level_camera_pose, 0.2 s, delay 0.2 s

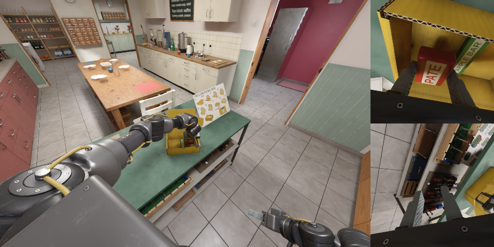R 298 647 171, -38 76 52, -86 -50 11, 31. L 39 702 661, -5 89 46, -99 1 -12, 51. Base. Head 32 40. Camera 767, 0 64 77, 100 0 0
R575662293462576552414450511031 L510675415495589546401501488051 B500500500 E500500

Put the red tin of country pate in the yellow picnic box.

L509686416494588546401499488066 E499500
